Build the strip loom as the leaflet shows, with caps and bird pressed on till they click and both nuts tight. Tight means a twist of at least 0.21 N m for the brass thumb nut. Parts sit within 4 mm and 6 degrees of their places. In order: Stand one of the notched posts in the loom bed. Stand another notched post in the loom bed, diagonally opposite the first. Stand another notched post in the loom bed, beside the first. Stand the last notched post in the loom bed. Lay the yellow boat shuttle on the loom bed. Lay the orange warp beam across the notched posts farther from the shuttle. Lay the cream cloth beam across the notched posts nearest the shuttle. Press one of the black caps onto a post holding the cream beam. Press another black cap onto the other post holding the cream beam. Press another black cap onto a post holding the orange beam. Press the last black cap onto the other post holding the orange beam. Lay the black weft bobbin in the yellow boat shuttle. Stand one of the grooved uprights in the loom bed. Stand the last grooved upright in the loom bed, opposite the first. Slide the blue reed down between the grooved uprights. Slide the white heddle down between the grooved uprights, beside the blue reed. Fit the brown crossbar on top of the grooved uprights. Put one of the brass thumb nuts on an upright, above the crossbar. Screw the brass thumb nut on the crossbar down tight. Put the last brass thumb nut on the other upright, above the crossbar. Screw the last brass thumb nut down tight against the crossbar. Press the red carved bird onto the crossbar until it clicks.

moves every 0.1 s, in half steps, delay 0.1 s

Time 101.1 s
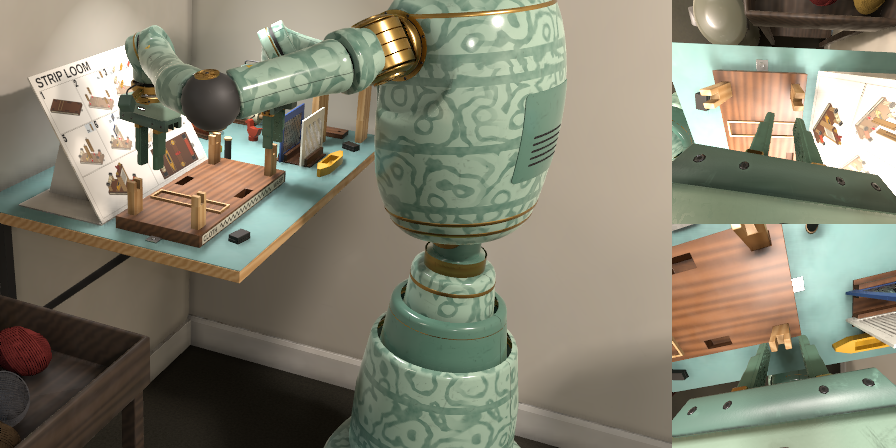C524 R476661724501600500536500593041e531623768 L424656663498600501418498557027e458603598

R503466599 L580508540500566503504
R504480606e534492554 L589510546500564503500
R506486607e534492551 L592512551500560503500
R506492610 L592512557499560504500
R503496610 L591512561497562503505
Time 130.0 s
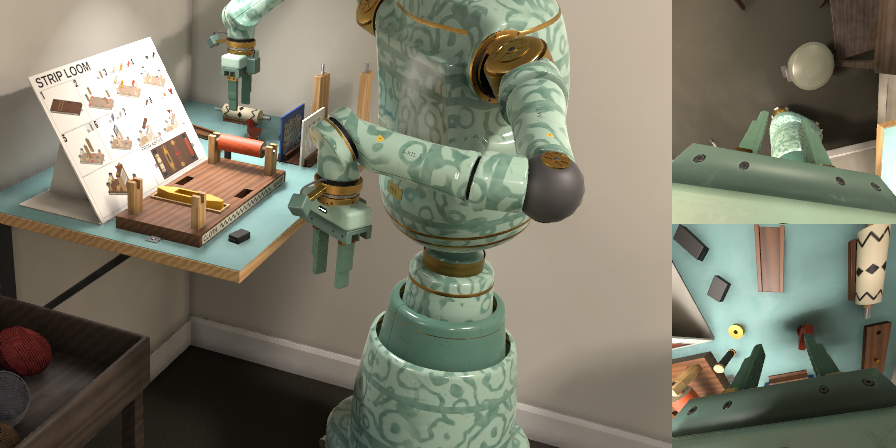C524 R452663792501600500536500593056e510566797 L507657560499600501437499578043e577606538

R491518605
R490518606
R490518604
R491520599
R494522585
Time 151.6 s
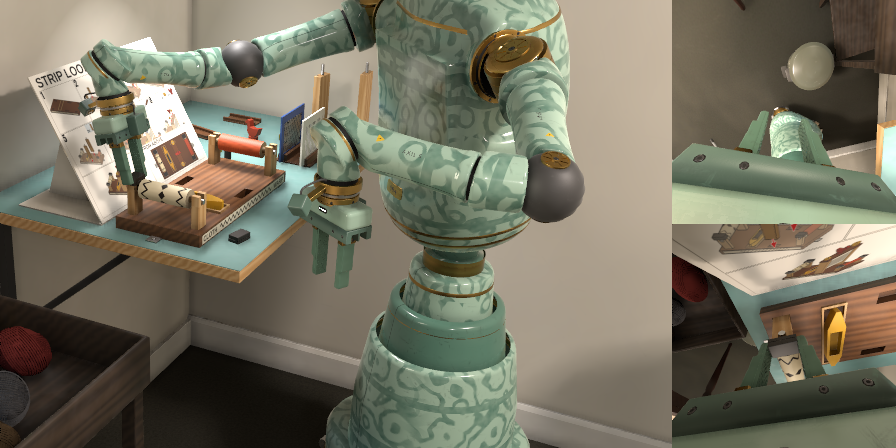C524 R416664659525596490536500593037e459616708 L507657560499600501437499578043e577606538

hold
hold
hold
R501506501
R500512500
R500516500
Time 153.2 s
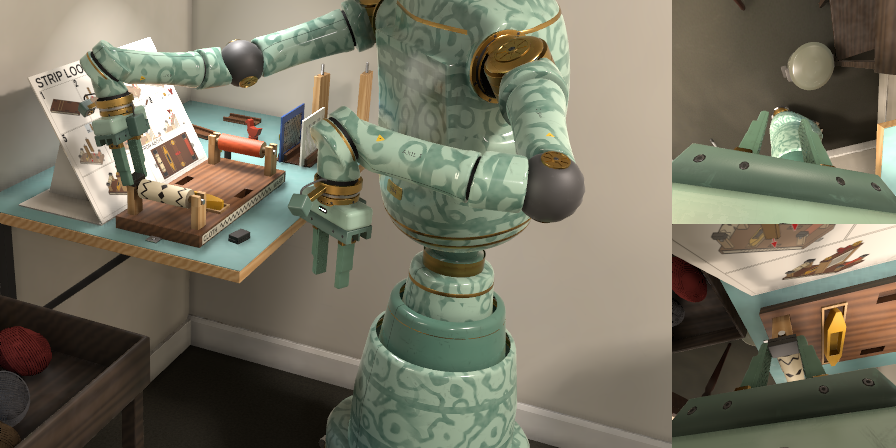C524 R416664659525596491536500593037e459615708 L507657560499600501437499578043e577606538

hold
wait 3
R510466498500500503500
R525438496502500507500
R558448494505500513500
R592474490508500518500
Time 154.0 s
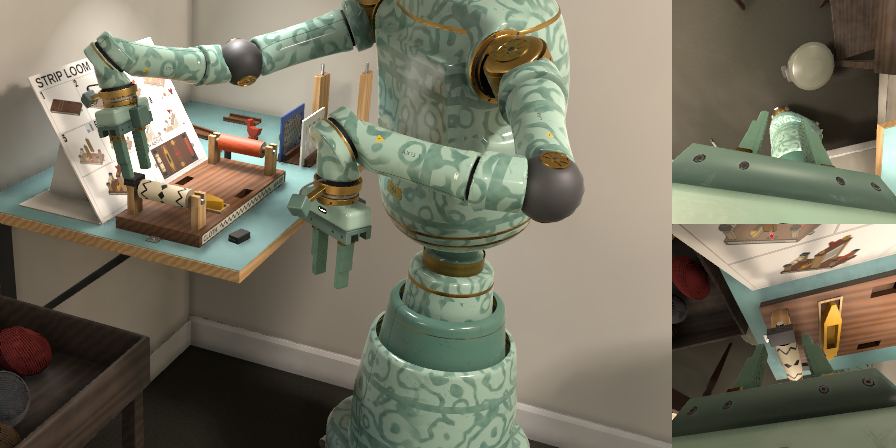C524 R418658659523597491537500593049e459615711 L507657560499600501437499578043e577606538

R611496487509500522500
R613504486509500522500e507524537
R596508489508500518500e506516517
R576512492506500511500
R545508496503500506500
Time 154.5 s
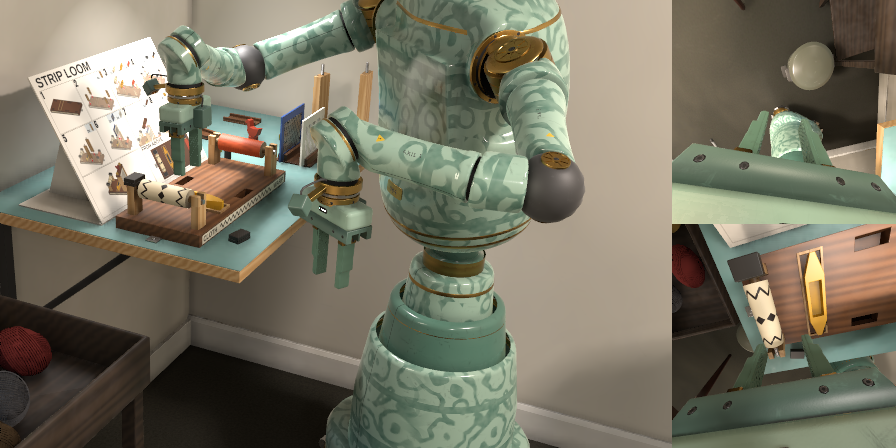C524 R443655655504600498537500593049e460621722 L507657560499600501437499578043e577606538

hold
hold
hold
R503496500 L501498501
Re494500500 Le500504497
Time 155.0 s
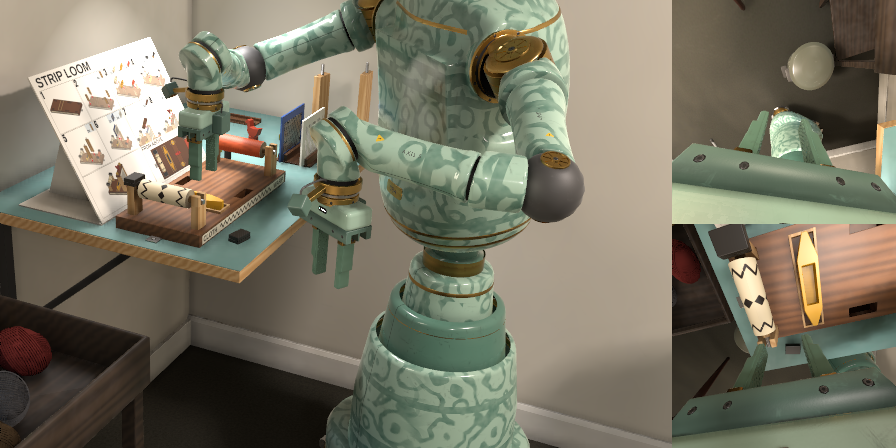C524 R448656655501600500537500593049e460622723 L507657560499600501437499578043e577606538

Re489502500 L500496500e498508496
Re483504500 Le497514494
Re477504501 Le497516492
Re475504501 Le495518490
Re472504501 Le494522489
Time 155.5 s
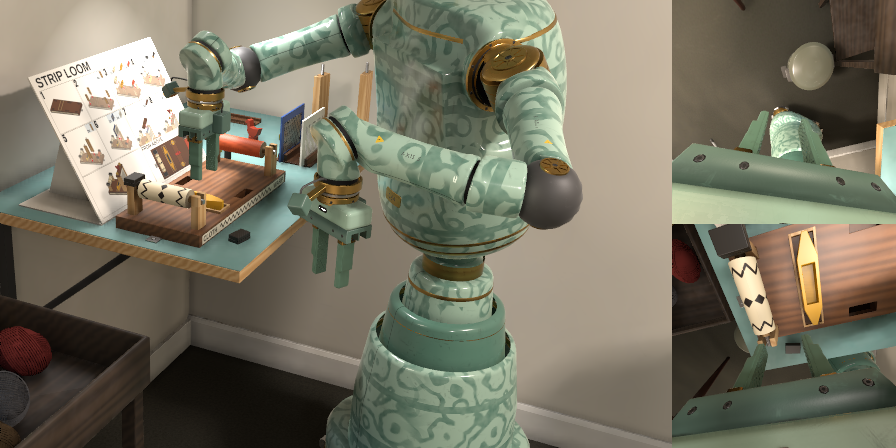C524 R448656655501600500537500593049e457623723 L507656560499600501437499578043e576609537

Re473504499 Le493522490
Re474504498 Le493522490
R501498501e476504499 Le494520492
Re480504501 L501500501e494520492
R501500501e484504499 L500502500e494516494
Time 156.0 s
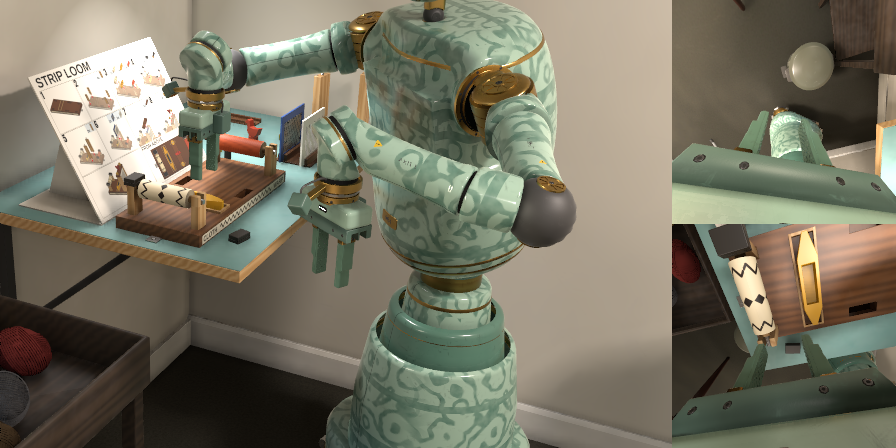C524 R448656655501600500537500593049e450624723 L507656560499600501437499578043e575614534

R500500500e489502497 Le496512496
R500502500
L501500501
hold
hold
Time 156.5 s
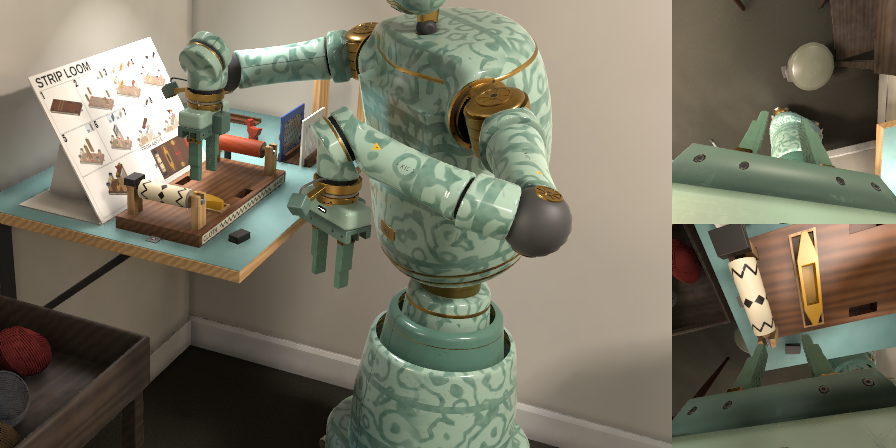C524 R448656655501600500537500593049e448624723 L507656560499600501437499578043e574617534

hold
hold
R532510492501508501508e497490494
R563524483501518501511e497490486
R573550478500522500500
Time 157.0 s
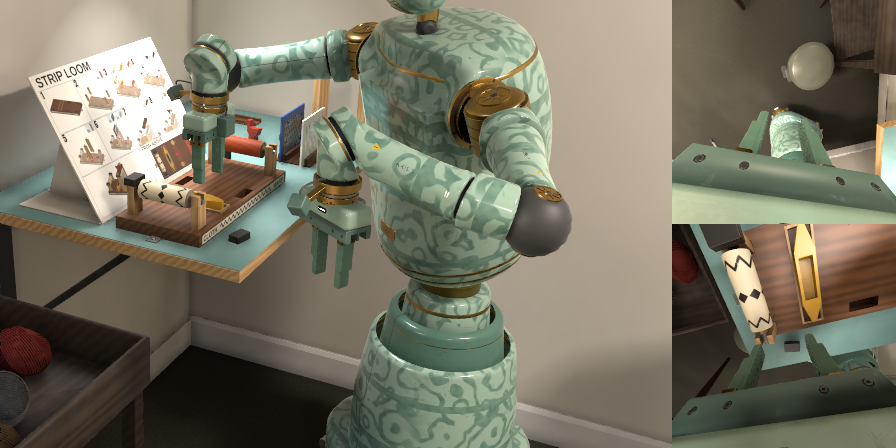C524 R452658654501600500540499591060e447624723 L507657560499600501437499578043e574617534

R566572480500520500500
R553572484500516500500
R539556490500512500500
R521530495
hold
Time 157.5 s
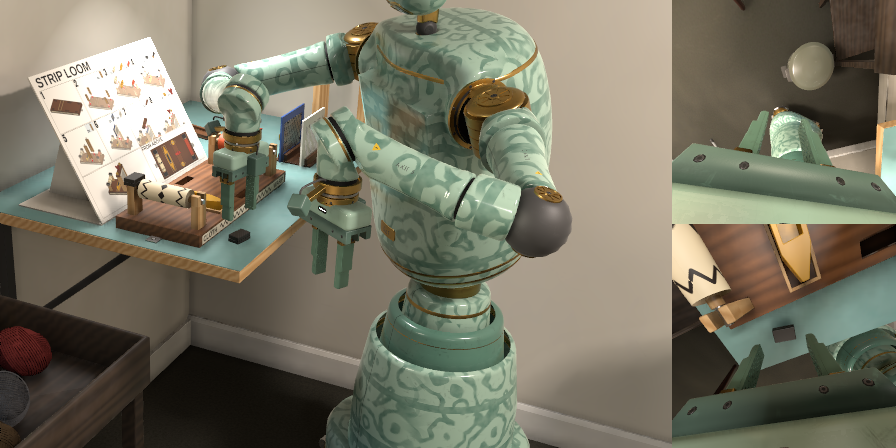C524 R466673649501600501554499584060e449632718 L507657560499600501437499578043e574617534

hold
hold
R500520500499502499500
R500542500499504499500e516544507
R499550501e520548505
R500544500e516538504
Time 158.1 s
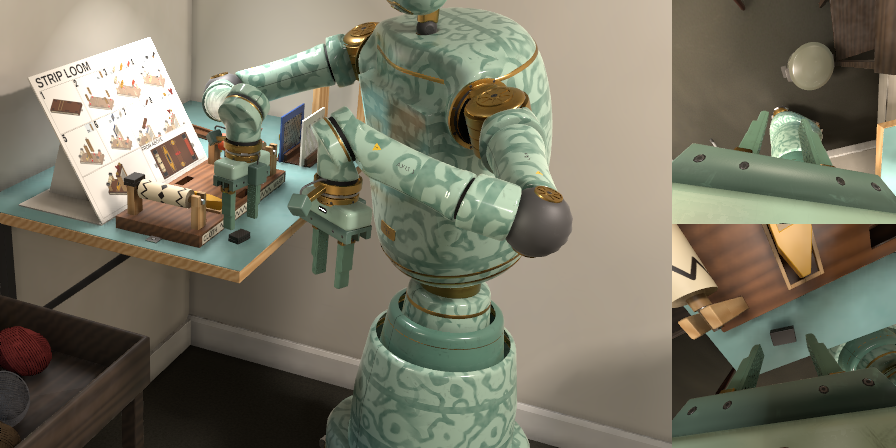C524 R466678649501600500555499584060e451637718 L507657560499600501437499578043e574617534

R500528500e511524503
R501514501
R500504500
hold
hold
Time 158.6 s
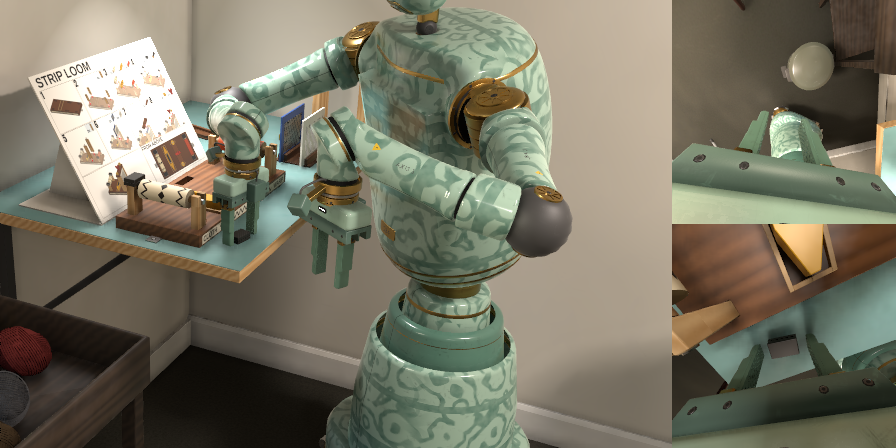C524 R466685649501600500555499584060e454643719 L507657560499600501437499578043e574617534

R501500501500500500460
R501500501500500500460
R501500501500500500460
R500498500500500500490
R500498500500500500490
R500500500500500500490
R501500501
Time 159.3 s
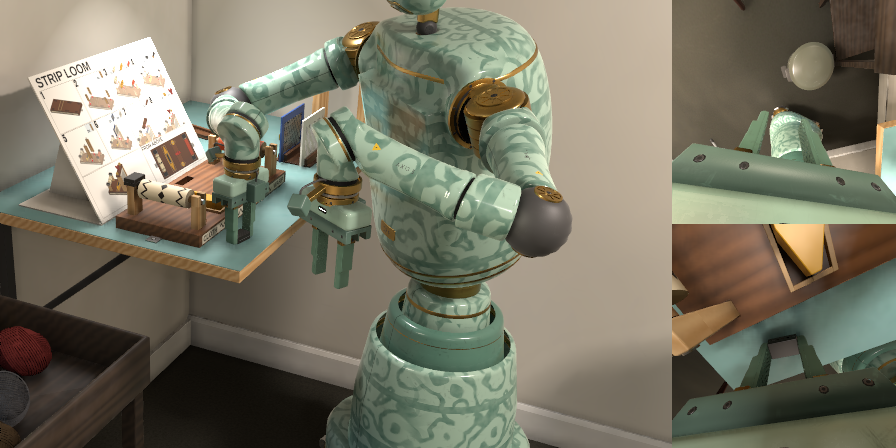C524 R466685649502600500555499583037e454643719 L507657560499600501437499578043e574617534

hold
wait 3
R497472500
R492444500500498500500
R480422498500494500500
R470416497501490501500
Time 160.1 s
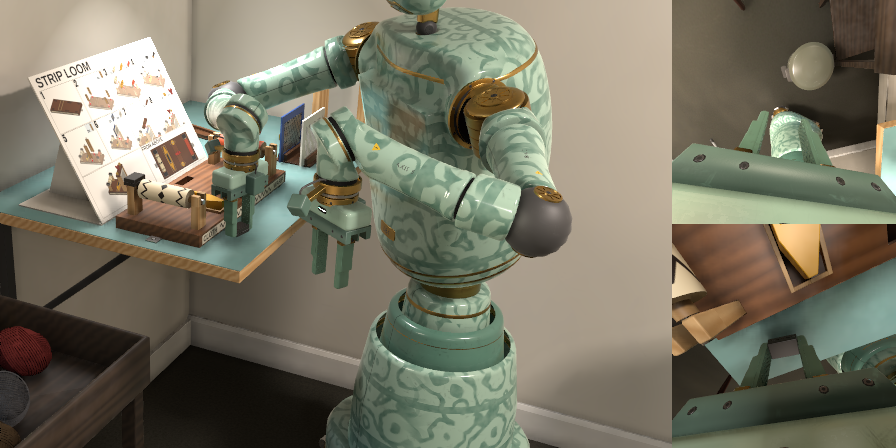C524 R465680649501600500555499584037e452638719 L507657560499600501437499578043e574617534

R460412495501488501500e480436492
R455414496500486500500e486442492
R449422496500484500500e490446493
R443430496500482500500e493454493
R453466497500484500500
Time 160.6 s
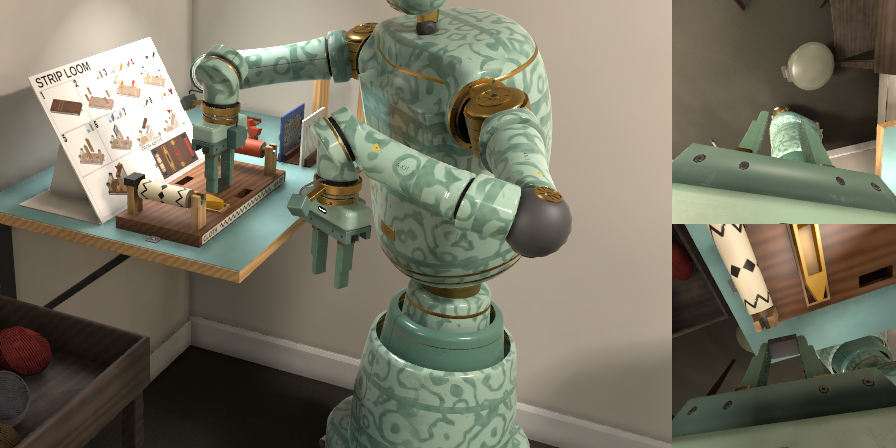C524 R454658648501600500545499589037e447622717 L507657560499600501437499578043e574617534

R465498497501488501500
R482512499
hold
R501500501499500501500
hold
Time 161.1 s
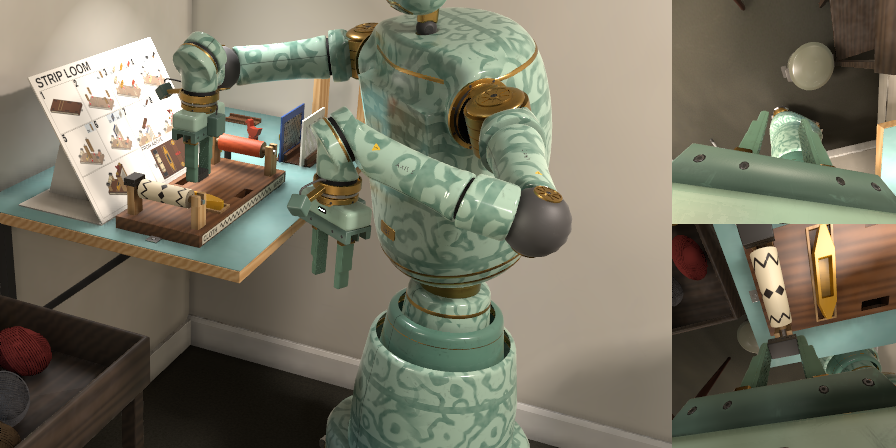C524 R447655647501600501537499593037e447621716 L507657560499600501437499578043e574617534

R500500500501500501500
R501506499507500507500
R503514497515500514500
R506518497519500518500e499466469
R506518497522500518500
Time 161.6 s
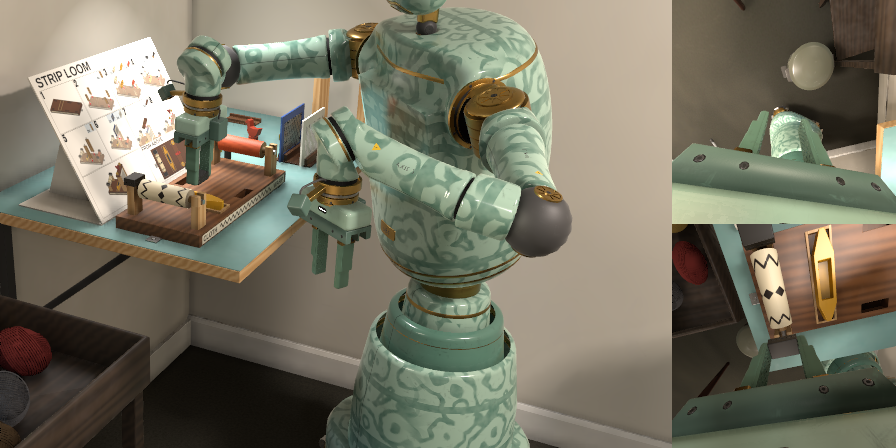C524 R447656647496600506537496593037e447619713 L507657560499600501437499578043e574617534

R503516497520500516500
R503516497516500515500e505476469
R501514499510500510500e502482480
R501512501e501492493
R502508504
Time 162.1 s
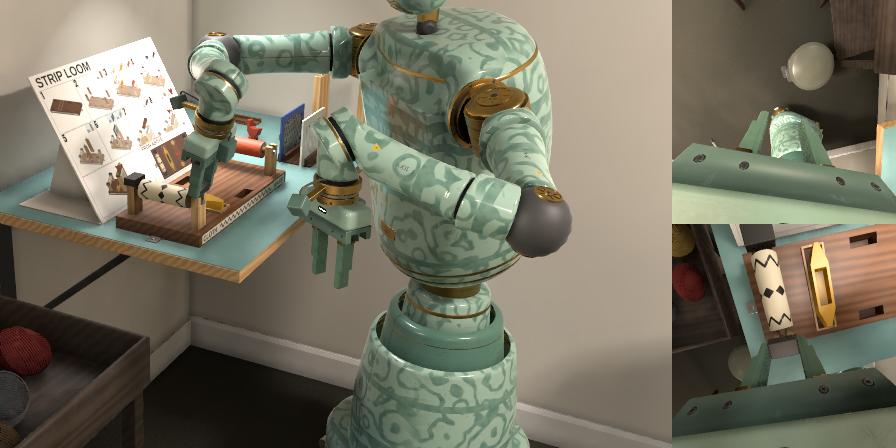C524 R447661646483596522538486592037e448612706 L507657560499600501437499578043e574617534

R499502507
R499502510
R499502507499500499500
R499504504491500492500
R501504501481500485500
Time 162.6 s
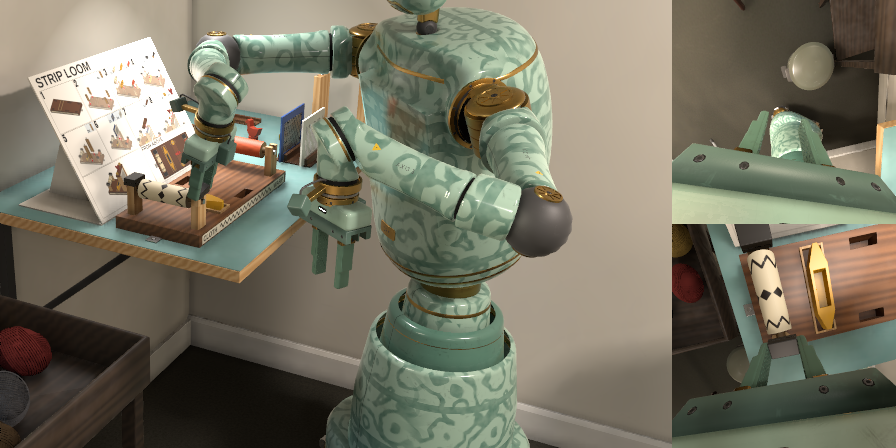C524 R447662648483596522538486592037e447612707 L507657560499600501437499578043e574617534

R500504500477500481500
R501506499478500482500
R500506497481500485500
R501504499484500488500
R500502500491500492500
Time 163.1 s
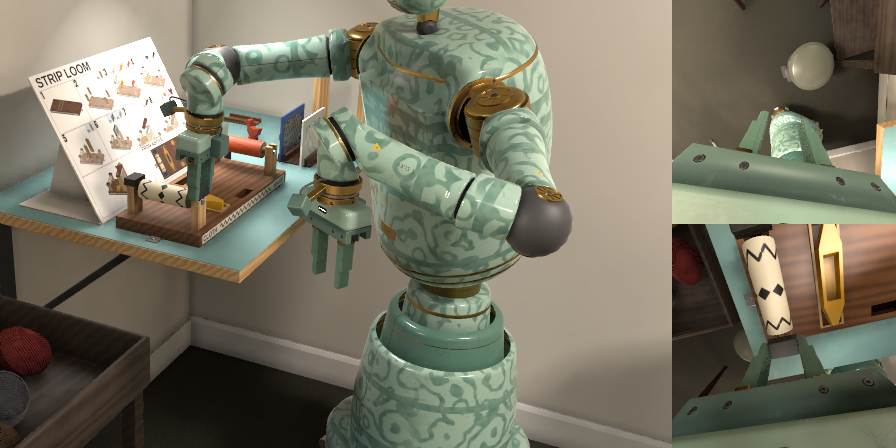C524 R447664647497600504536497593037e447621716 L507657560499600501437499578043e574617534

hold
hold
hold
R503506500
R503512500
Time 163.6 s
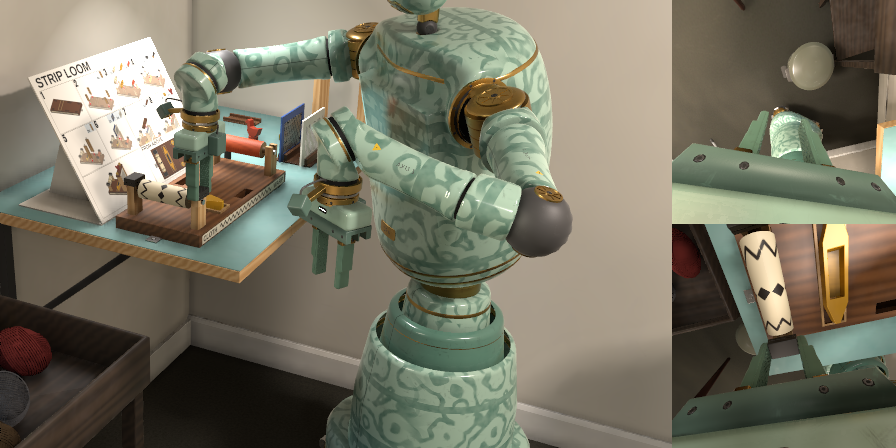C524 R447664647501600500536500593037e447623718 L507657560499600501437499578043e574617534

R503516500
R501520501
R501520501
R501518501
R501510501
R501502501
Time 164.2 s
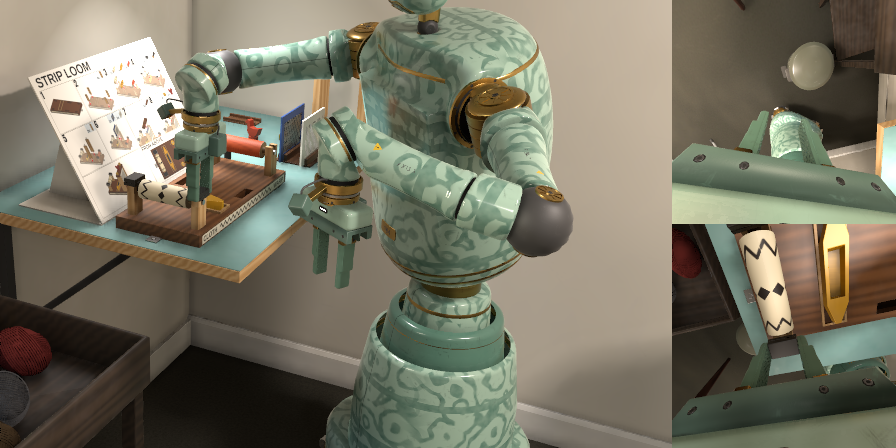C524 R447664647501600500536500593037e447623718 L507657560499600501437499578043e574617534

hold
hold
R501498501
hold
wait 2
R500500500500500500512
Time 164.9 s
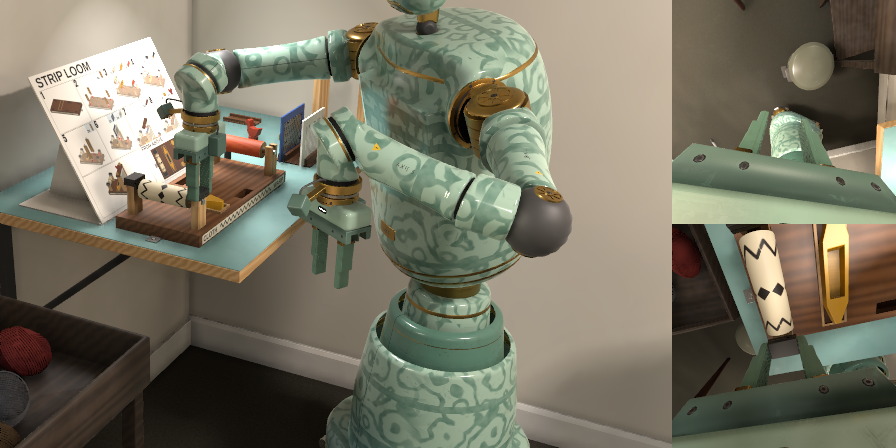C524 R447664647501600500536500593037e447623718 L507657560499600501437499578043e574617534

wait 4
R501498501
hold
hold
hold
R496470510500504500500
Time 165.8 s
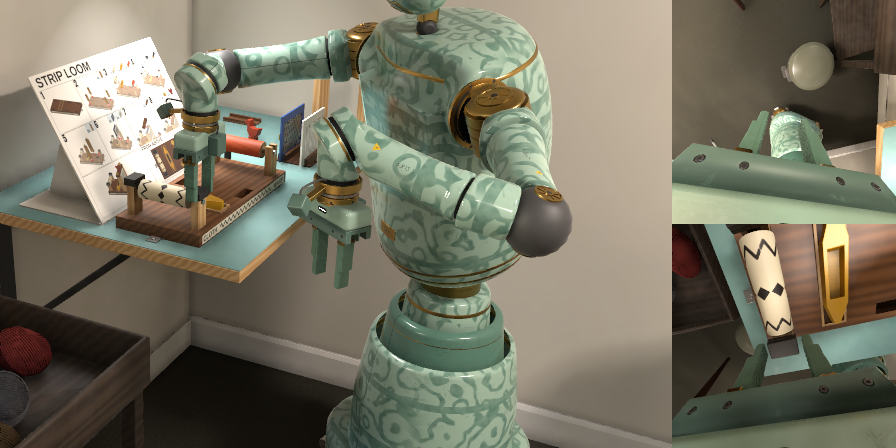C524 R447664647501600500536500593049e447623718 L507657560499600501437499578043e574617534

R489442526497508500500
R482448560496516499500
R480472591494524497503
R486490611493528496500
R499498615493528496500e526506624
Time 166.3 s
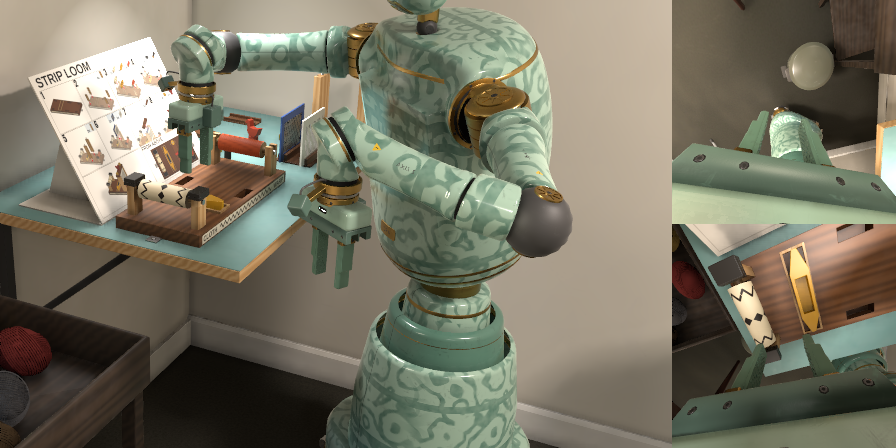C524 R443654661502600496549503587052e447616730 L507657560499600501437499578043e574617534

R510500614494526497500e537506621
R519500614496526496500e547500622
R524500614496524496500
R529502615496522496504
R530502614496522496500
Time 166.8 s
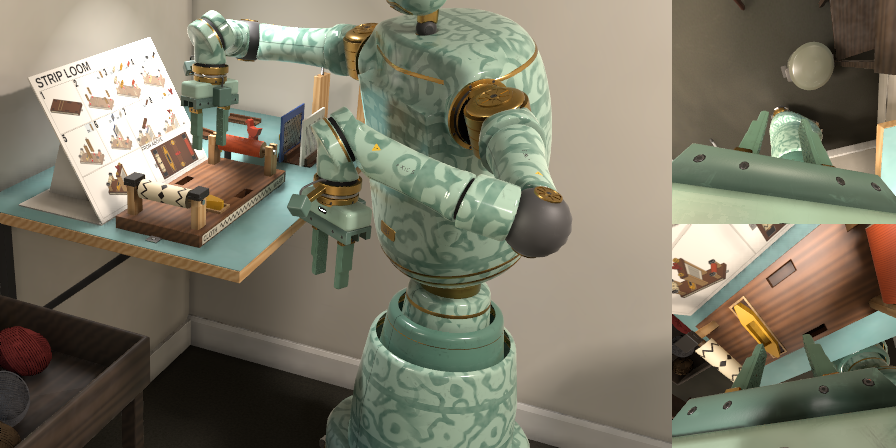C524 R447654691502599489568506573053e458616763 L507657560499600501437499578043e574617534

R531502612496522493500
R531502615496522493500
R527502614497520494504
R523502615497520494500
R517506613497522494500
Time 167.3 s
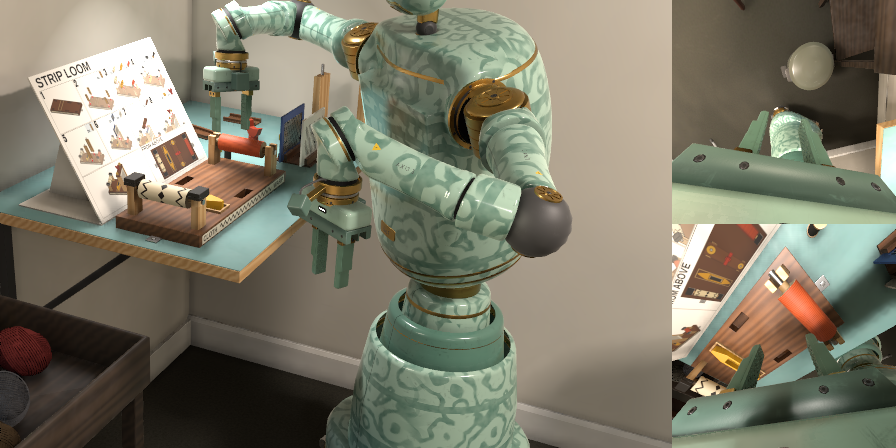C524 R454654720504599484581506559060e485608790 L507657560499600501437499578043e574617534

R507512614497522494500
R496518612497520494500e591472523
R480524608497520494500e560490513
R463530603497520494500
R446534592497520494500
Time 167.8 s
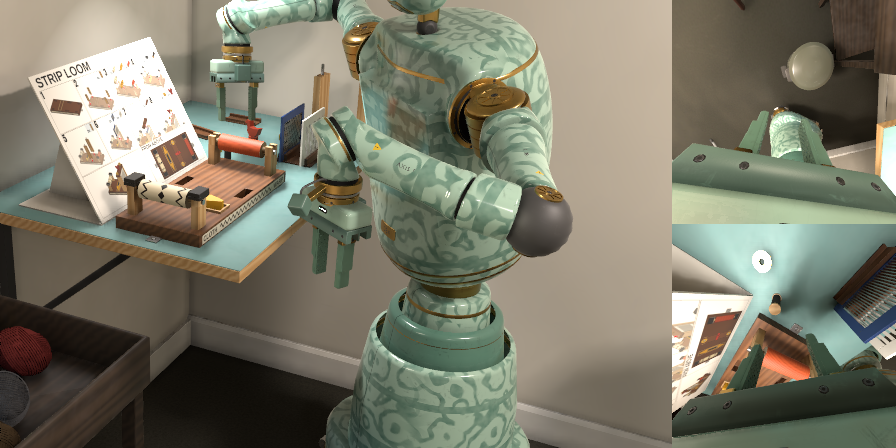C524 R453659750505598480591504541060e511598799 L507656560499600501437499578043e574617534

R433536582497518494500
R420534570498516496500
R407532560500514497500
R398530549500512497500
R395528541500510497500
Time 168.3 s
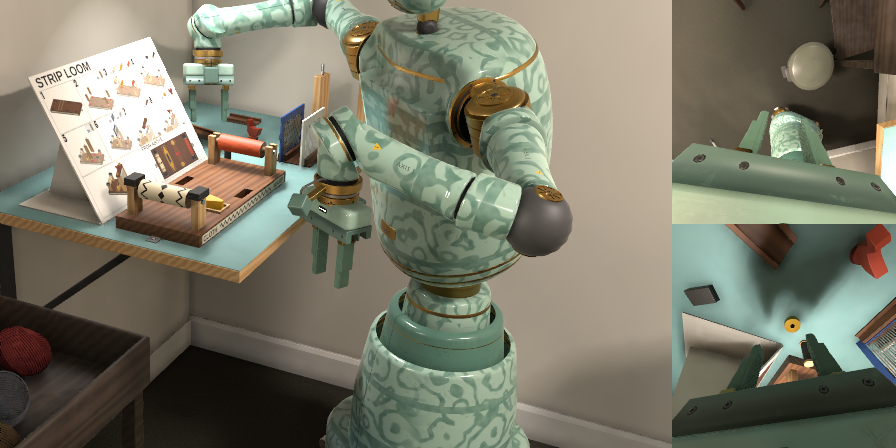C524 R434668770506597476596501527060e503601797 L507657560499600501437499578043e574617534

R392526533500510497500
R393522523500510497500
R413518514500508500500
R439512506501504501500
R468506502
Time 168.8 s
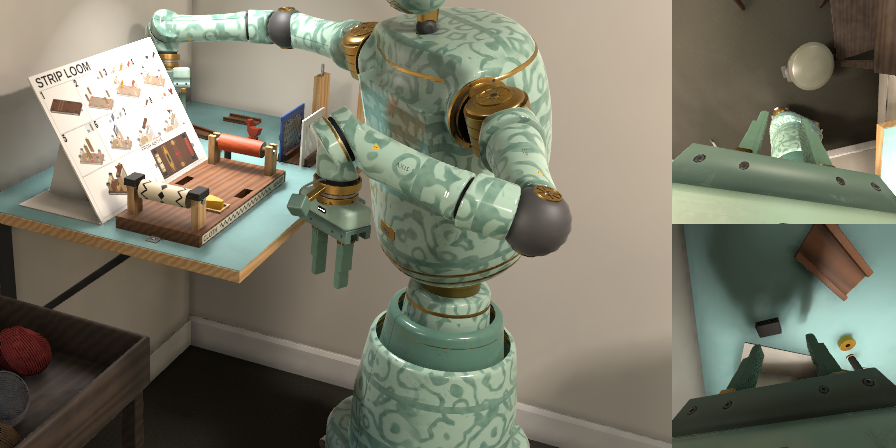C524 R409674778506596474598499519060e479612785 L507657560499600501437499578043e574617534

hold
hold
hold
R500498497
hold
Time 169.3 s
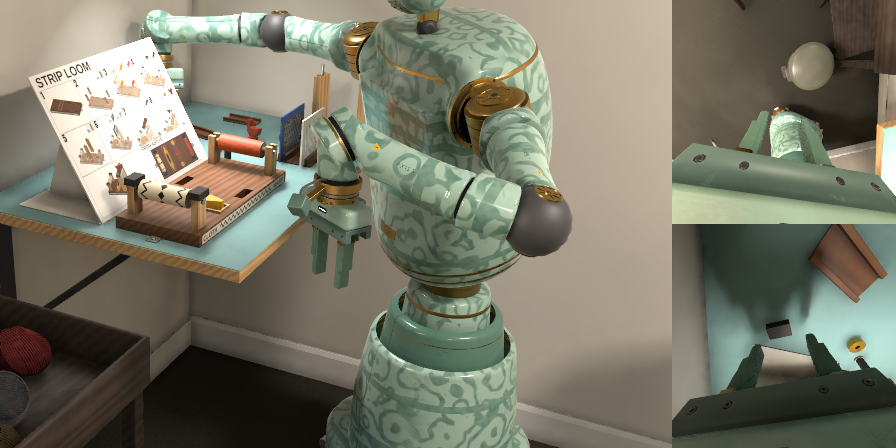C524 R406674778506597475598499519060e474614782 L507657560499600501437499578043e574617534

R499510499
R494528497
R493540496499500501500
R494542497
R500534500
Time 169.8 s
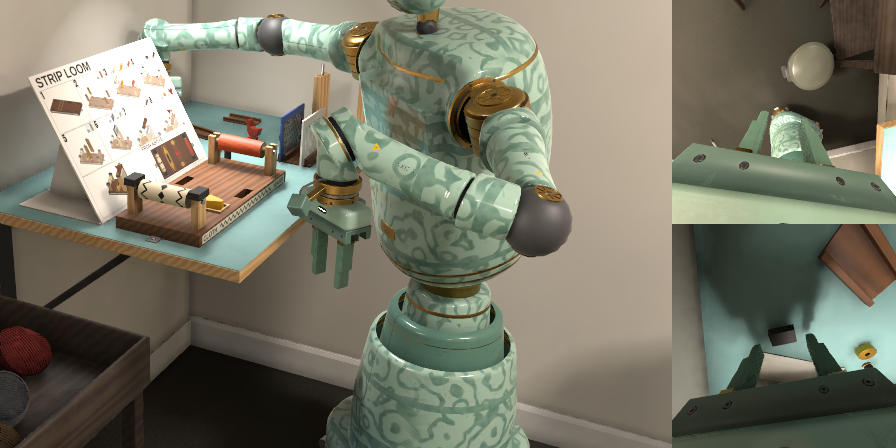C524 R405680777505596474598500519060e473616781 L507657560499600501437499578043e574617534

R501520501
R500510500
hold
hold
hold
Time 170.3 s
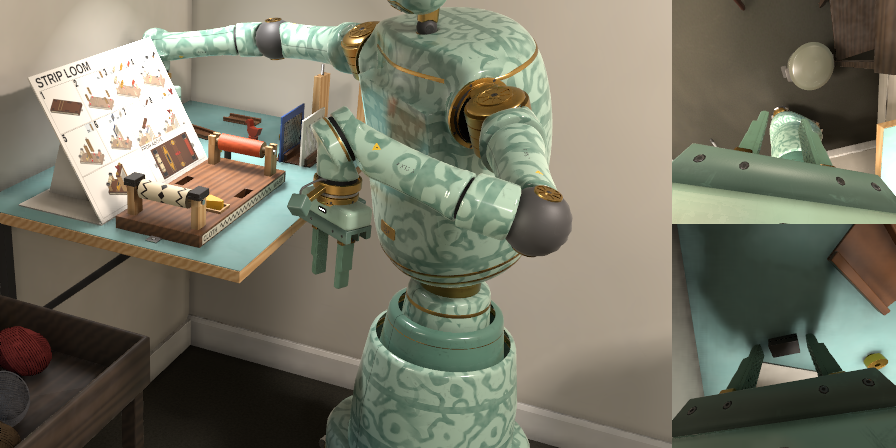C524 R405684777505596474598500519060e472618780 L507657560499600501437499578043e574617534

R501498501500500500460
R501498501500500500460
R501498499500500500460
R501498499500500500490
R501498501500500500490
R501500501500500500490
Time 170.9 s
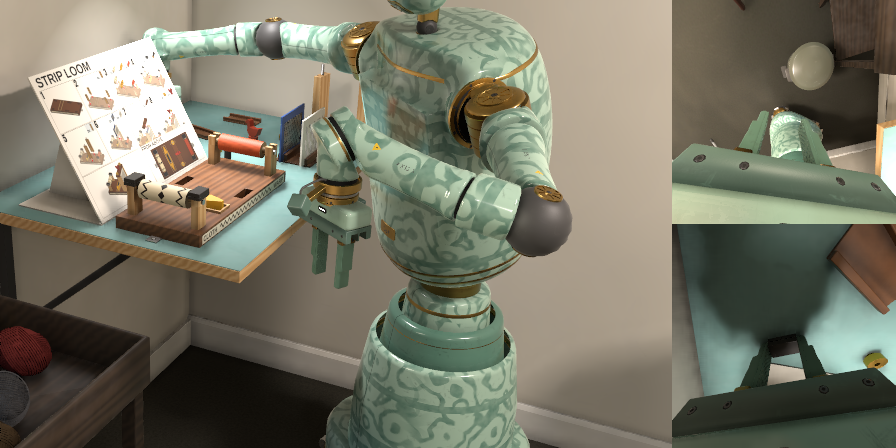C524 R405684777505597474598500519037e472618780 L507657560499600501437499578043e574617534

hold
hold
R500498500
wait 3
R514472500500496500500
R531448499501490501500
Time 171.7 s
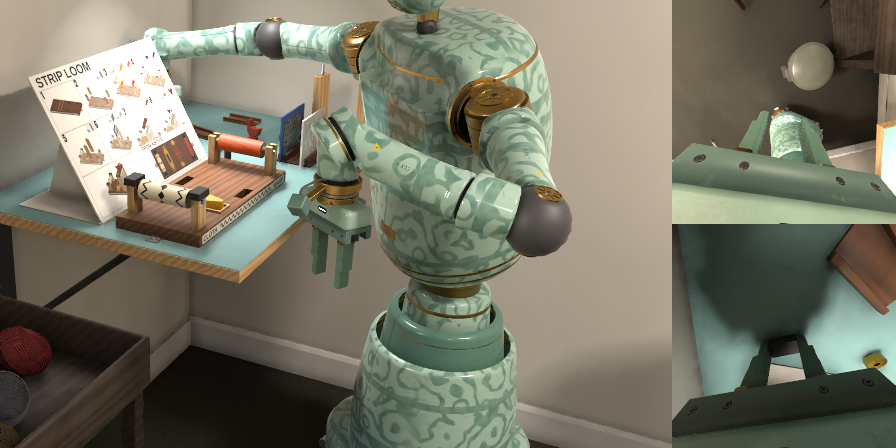C524 R405684778505597474598500519037e472618780 L507657560499600501437499578043e574617534

R562440498501480501500
R586450493501472501500
R597456485503464500500
R597458473501460499500e570464539
R592456461501456499500e562474528
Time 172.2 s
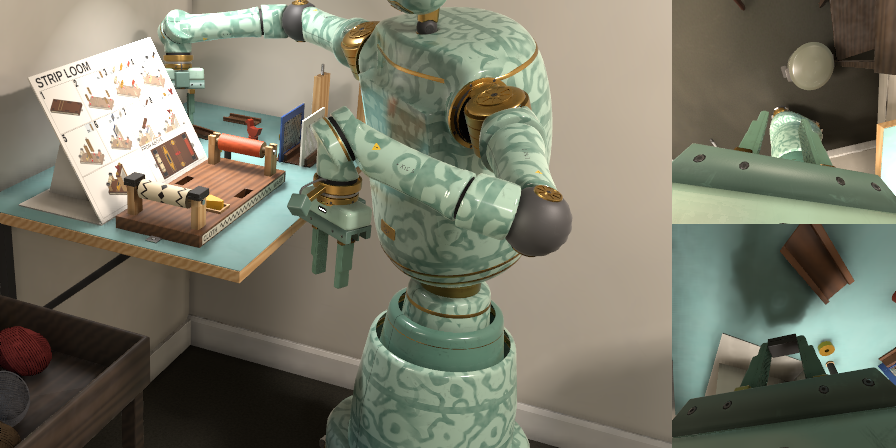C524 R421672776508597478592501538037e488608792 L507657560499600501437499578043e574617534

R584456450501454499500
R572454436500452497500
R557454425498452496500
R542454415498454496500
R527458407498456496500
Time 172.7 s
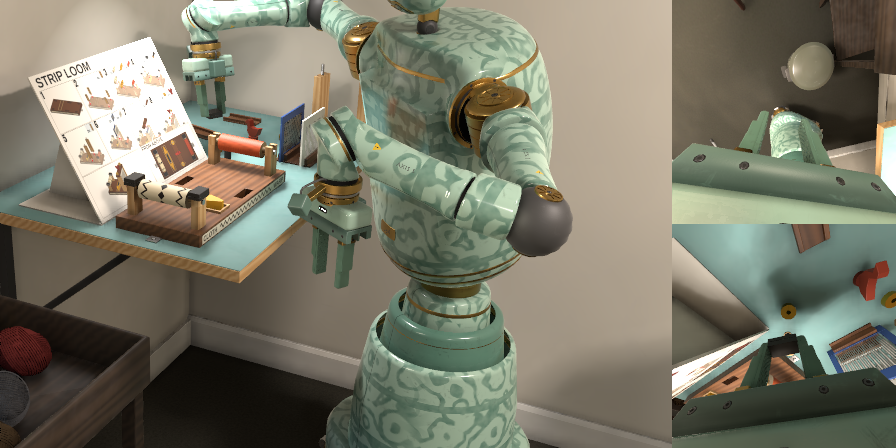C524 R441660761516597484570500572037e499603796 L507657560499600501437499578043e574617534

R513462402497458497500
R503470404497462497500
R497488422497472497500
R496506444497480497500
R498510470
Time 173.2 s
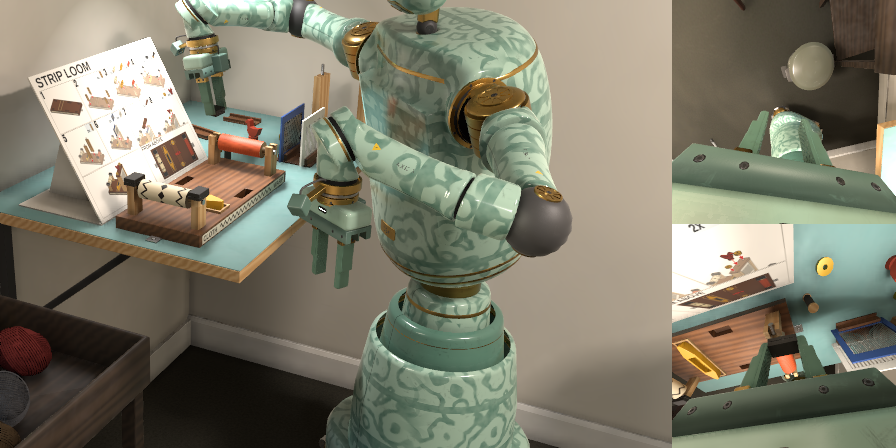C524 R444652737523597490541499591037e485607790 L507657560499600501437499578043e574617534

hold
R501500499500500500500
hold
hold
R503508500509500508500
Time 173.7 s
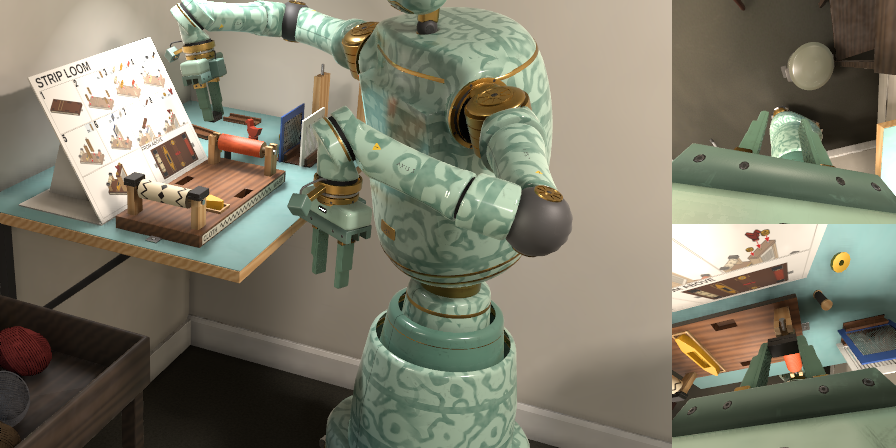C524 R443653733525596490537500593037e482609788 L507657560499600501437499578043e574617534

R504516498516500515500
R504520498520500519500
R504520498522500518500
R507518498520500516500
R504516498517498514500
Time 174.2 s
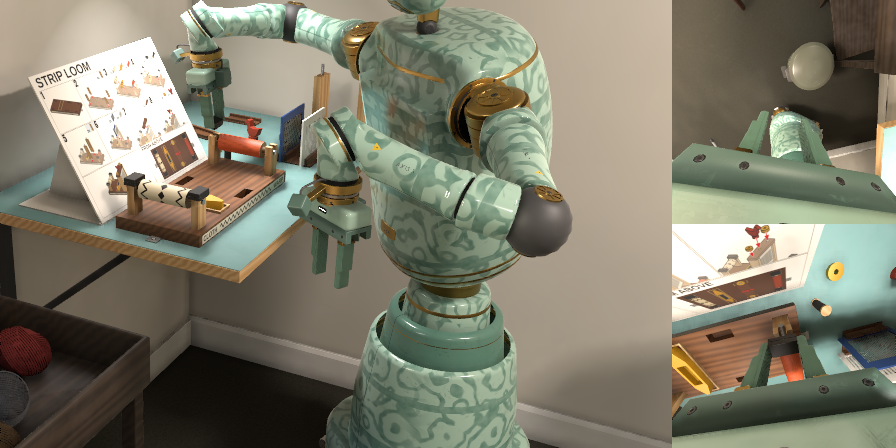C524 R444657733513599504537491592037e481610787 L507657560499600501437499578043e574617534

R503514500510498510500
R501514501
R500508503
R499502507
R497500509
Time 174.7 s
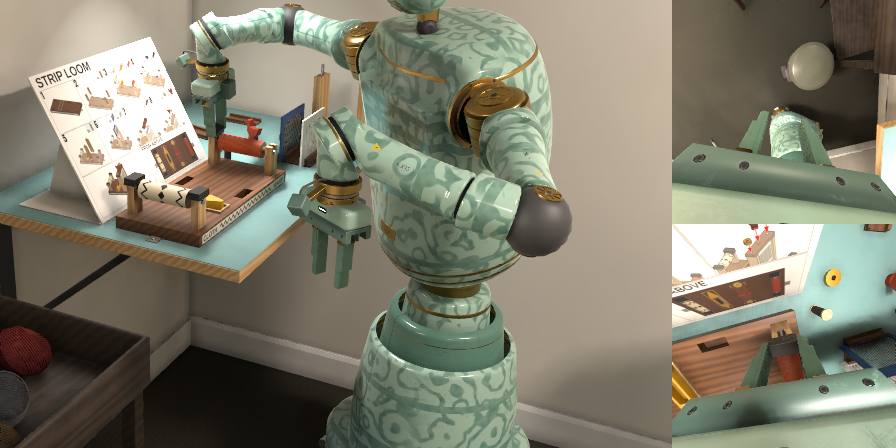C524 R445661733506599512537486592037e481611787 L507657560499600501437499578043e574617534

R499500507499502499500
R499504504491500492500
R500506503483500483500
R500506500477500481500
R501506499478500482500
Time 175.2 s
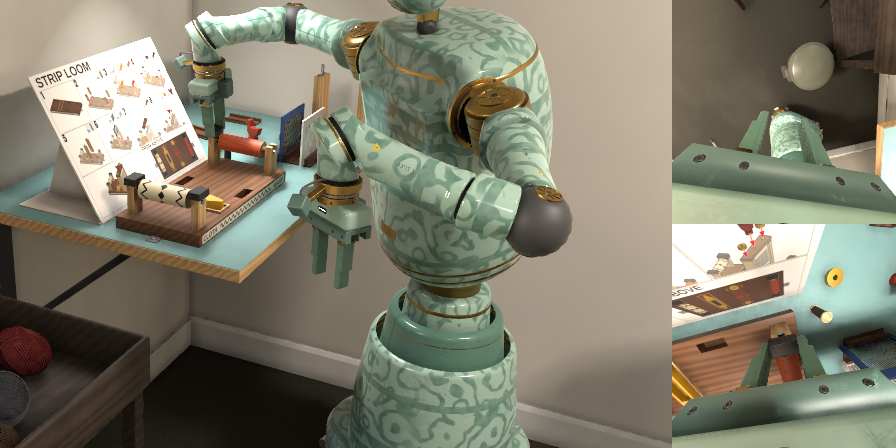C524 R444662735512599506537490592037e482610788 L507657560499600501437499578043e574617534

R503506497481500485500
R501504499484500488500
R501502499491500492500
hold
hold
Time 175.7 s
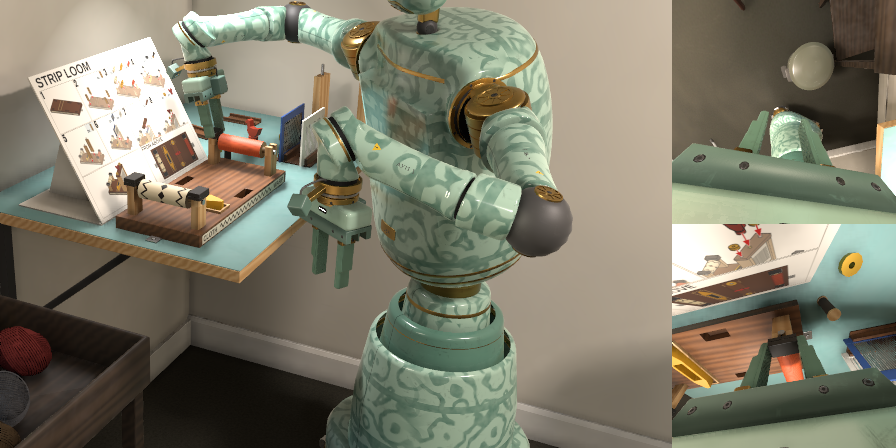C524 R444663734525596490536500593037e483610789 L507657560499600501437499578043e574617534

hold
R501506501
R501512501
R501516501
R501520501
R501520501
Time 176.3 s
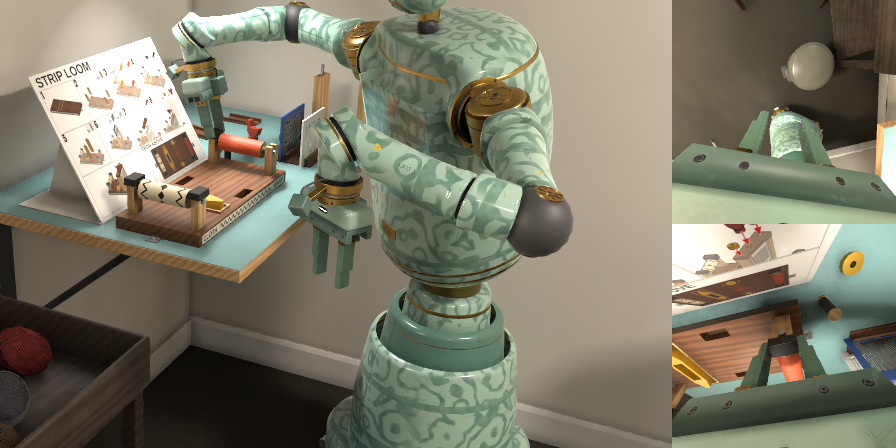C524 R444663734525596490536500593037e483610789 L507657560499600501437499578043e574617534

R501518501
R501510501
R501502501
hold
R501500501
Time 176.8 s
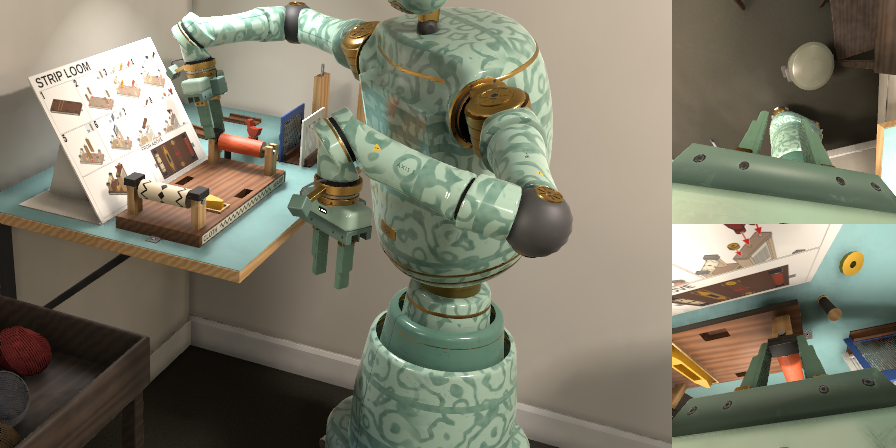C524 R444663734525596490536500593037e483610789 L507657560499600501437499578043e574617534

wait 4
R501502501
hold
hold
R500500500
hold
hold
hold
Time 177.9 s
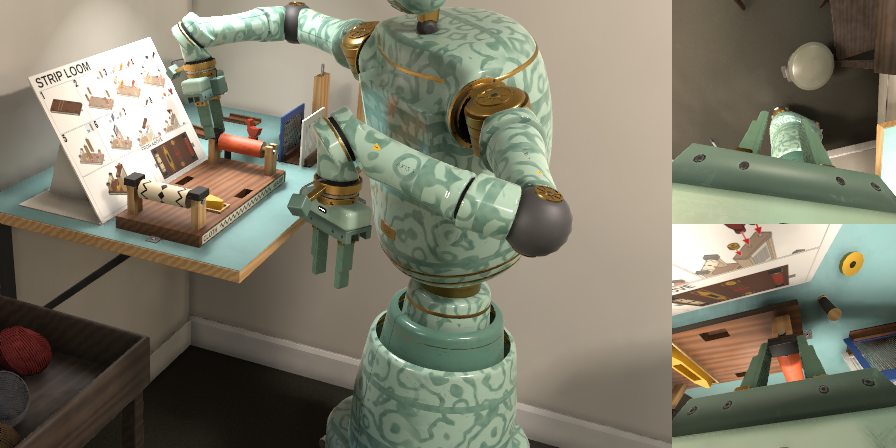C524 R444663734525596490536500593037e483610789 L507657560499600501437499578043e574617534

R501500501500500500512
hold
hold
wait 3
R499466501503500508500
R496438502506500517500
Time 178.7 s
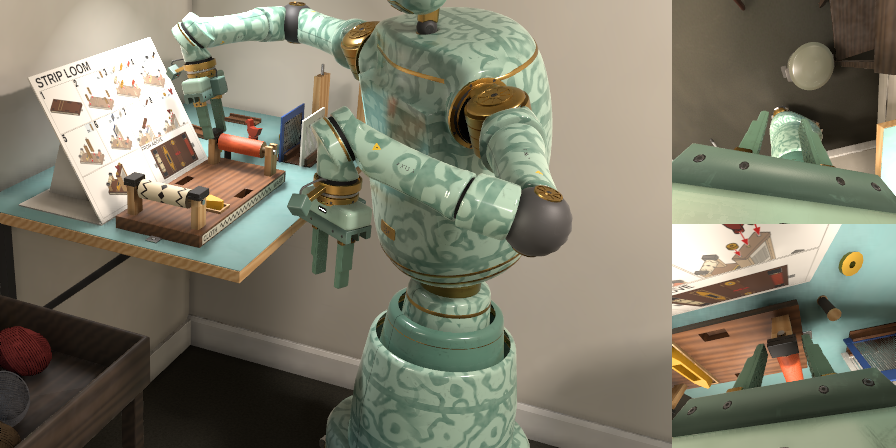C524 R444663734525596490536500593049e483610789 L507657560499600501437499578043e574617534

R493438504512500531500
R492458503515500539500
R494478503509500528500
R497492500503500511500
hold
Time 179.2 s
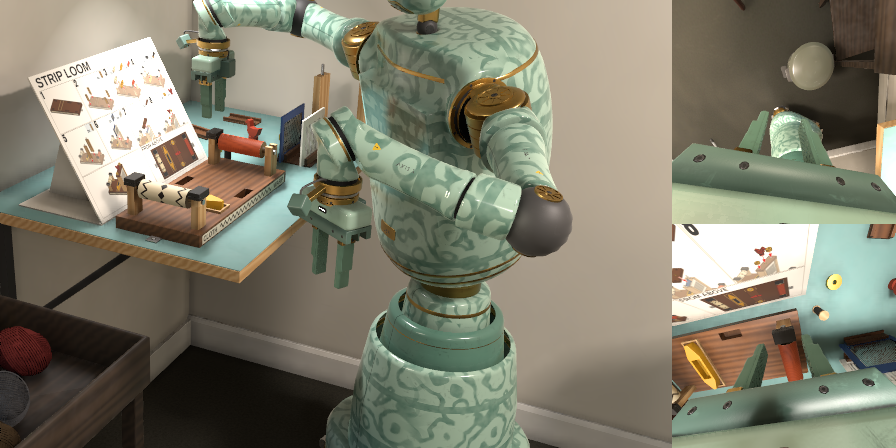C524 R443651735501600499536500593049e487606791 L507657560499600501437499578043e574617534

R500500500
R501500501
L500500500
R500502500e500492500 L500502500e503494503
Re500484500 Le506488506
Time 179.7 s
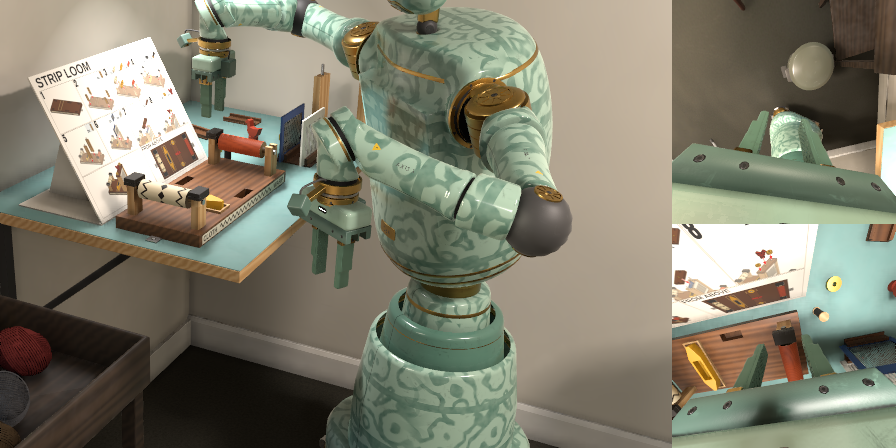C524 R442651735500600500536500593049e487606791 L507657560499600501437499578043e574617534

Re503476500 L503500500e507484507
Re503474500 Le506482508
Re503470500 Le507480510
Re503470500 Le507478510
Re503468500 Le507478510
